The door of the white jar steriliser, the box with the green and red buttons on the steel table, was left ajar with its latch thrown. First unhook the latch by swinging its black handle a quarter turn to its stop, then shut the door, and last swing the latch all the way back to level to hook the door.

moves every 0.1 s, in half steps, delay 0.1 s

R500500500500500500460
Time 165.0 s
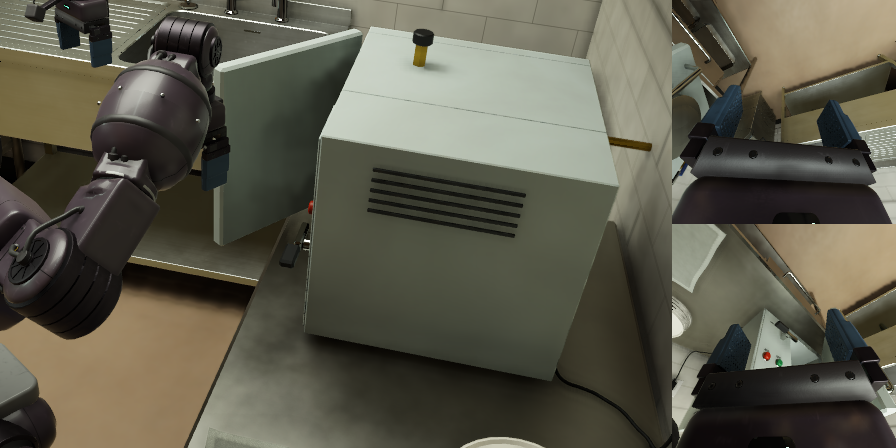C534 R464643484500600499426501568094e441637411 L398647588499600500426499568094e337615647

R506516506501502494460
R515538515503504486460e500516496
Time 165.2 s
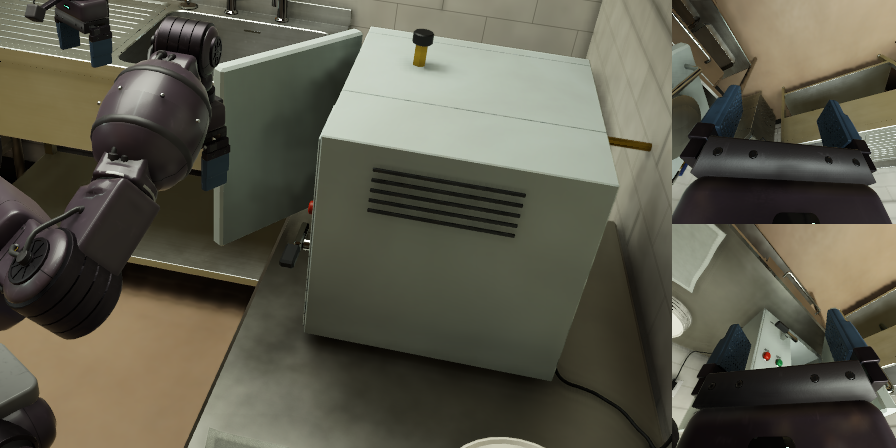C534 R464644485502600500427502568086e441637411 L398647588499600500426499568094e337615647

R525566525505506478460e499524493
R532584536506506469460
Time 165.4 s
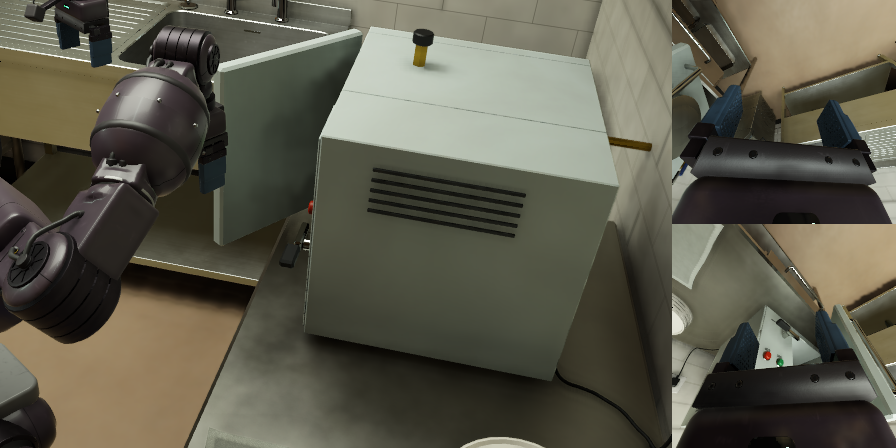C534 R466648486507600501428504569064e441638411 L398647588499600500426499568094e337615647

R537594541507508463460e499524493
R536592543508508461460e504524497
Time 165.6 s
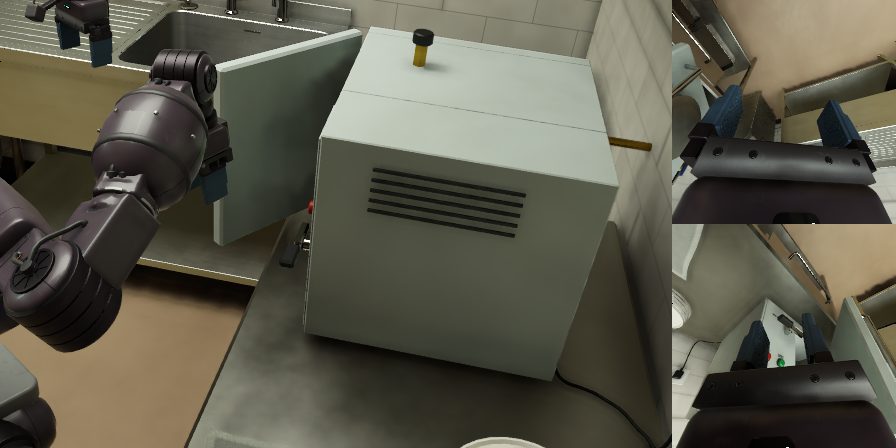C534 R470660491521598503431513571028e441642410 L398647588499600500426499568094e337615647

R534586542510510462472e503512499
R532582541510510462500e503492504
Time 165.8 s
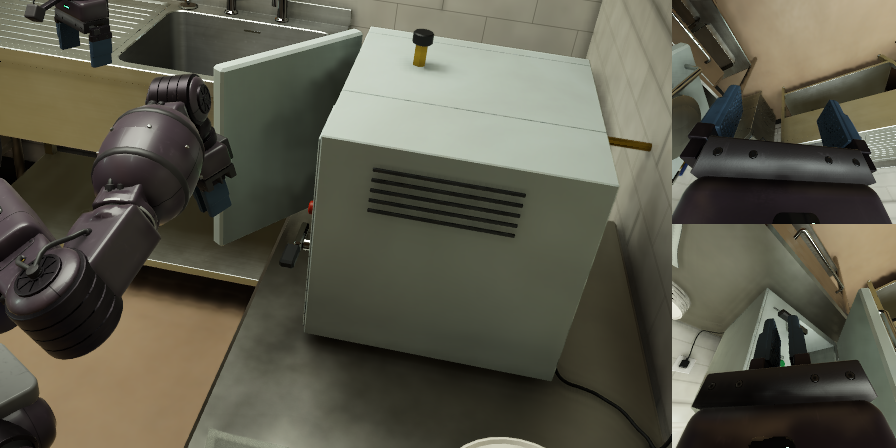C534 R474669495534594505435520574000e441643410 L398647588499600500426499568094e337615647

R530578540508508461500
R529574539508508461500
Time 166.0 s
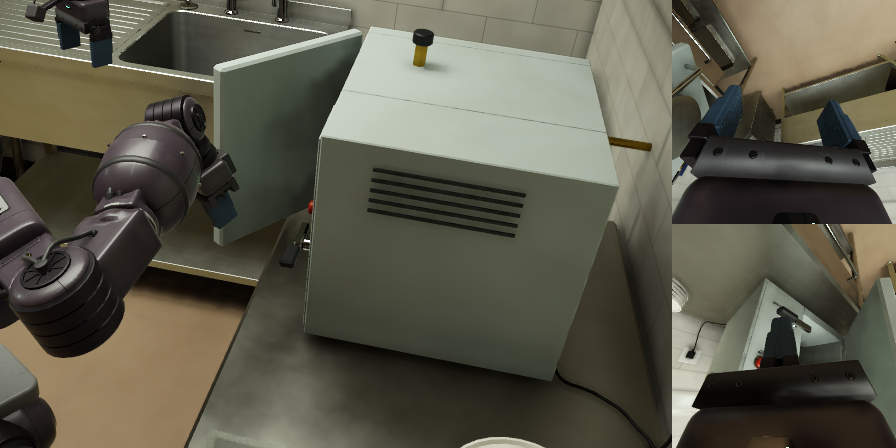C534 R476676499546588506440526576000e442642411 L397647588500600500426499568094e337615647

R527566533508508465500
R522552526507506472500e520478525
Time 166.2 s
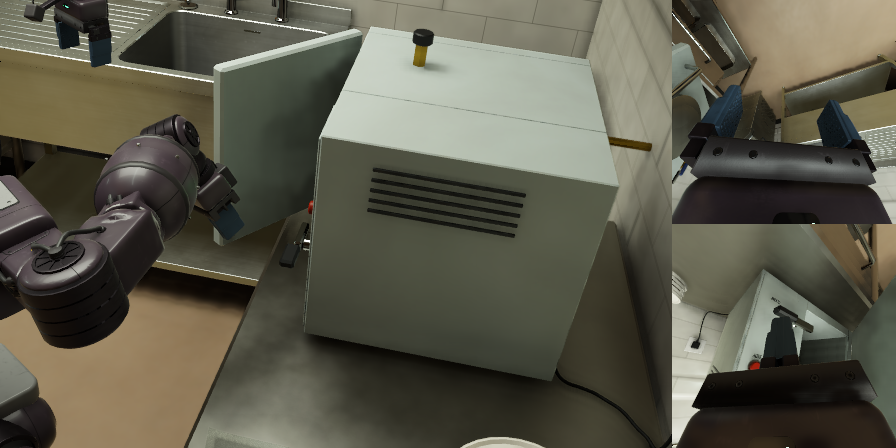C534 R479682502555583507445530578000e443641412 L398647588500600500426499568094e336615647

R517542519506506476500e517464528
R518542517505506478500e522462531
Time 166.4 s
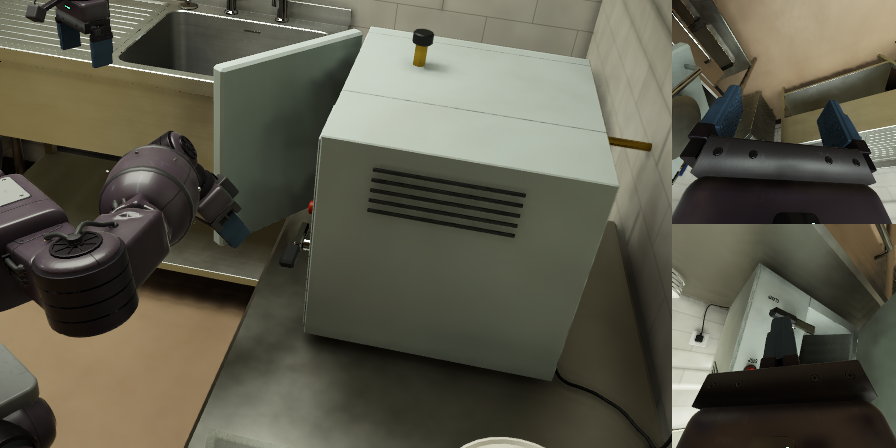C534 R481687505564577508450534580000e446637416 L398647588499600500426499568094e337615647

R525558516506506473500
R529570514506506469500
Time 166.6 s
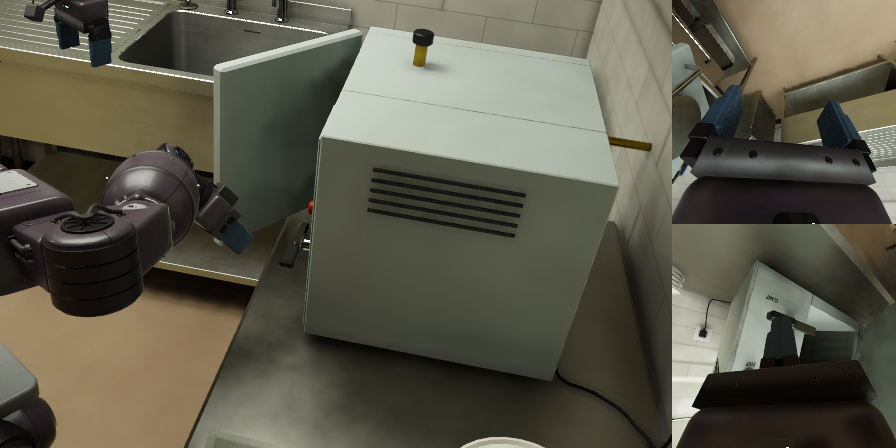C534 R483693506570571508455536582000e450634420 L397647588500600500426499568094e336614647

R531580510504504477500
R535578508e540510547
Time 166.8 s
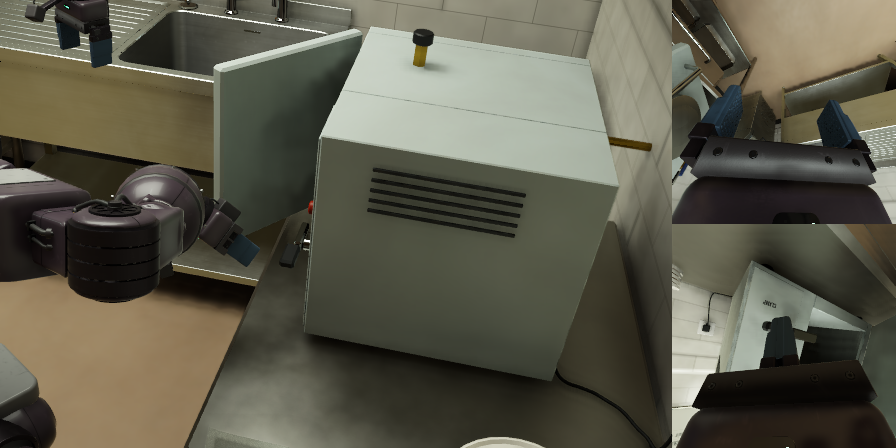C534 R486701507577564508460539583000e454634426 L398647588499600500426499568094e337615647

R544566504501502498500e530510533
R550550500e520506525
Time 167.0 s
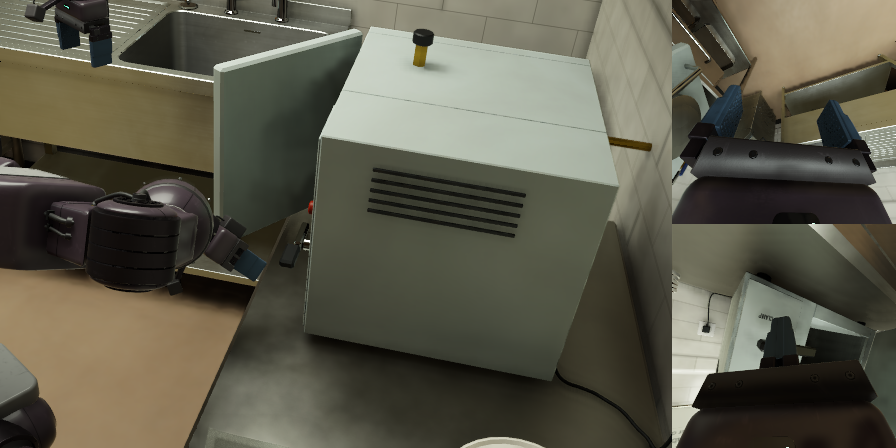C534 R490708508577563507460539583000e458635429 L398647588499600500426499568094e337615647

R554530498e511502513
R550512496e503504502
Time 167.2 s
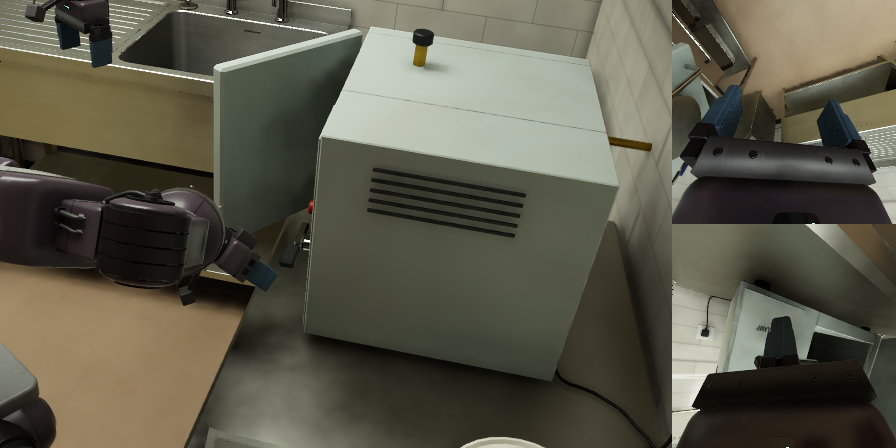C534 R496712508577563507461539583000e459636431 L398647588499600500426499568094e337615647

R537488495e493508484
R523474492e484518466
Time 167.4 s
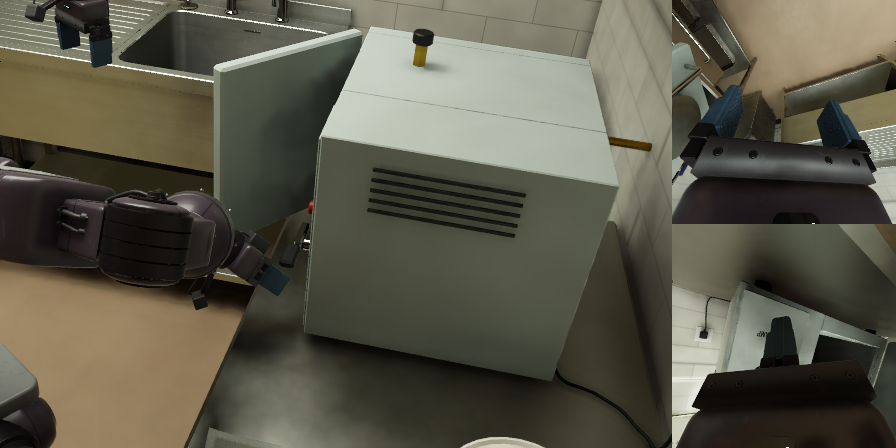C534 R500711507577563507460539583000e458636430 L398647588500600500426499568094e337615647

R510460487e475528454
R503452486e471530449
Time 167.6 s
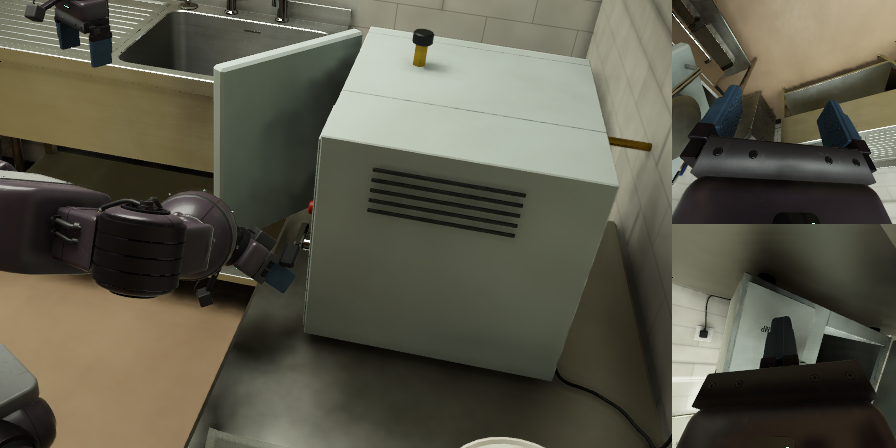C534 R501708507577563507460539583000e456639427 L398647588499600500426499568094e337615647

R502442488e471522457
R502436492e476516466
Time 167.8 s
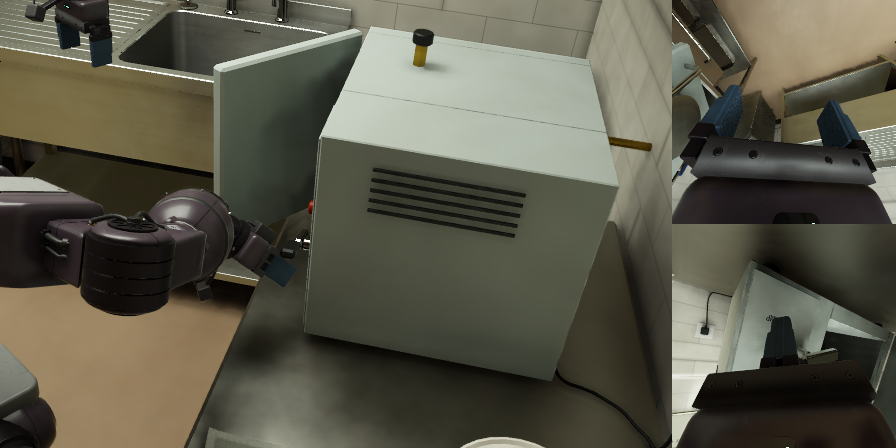C534 R501703505577563507460539583000e454641422 L398647588499600500426499568094e336615647

R503432502e484510480
R503432511e492504489
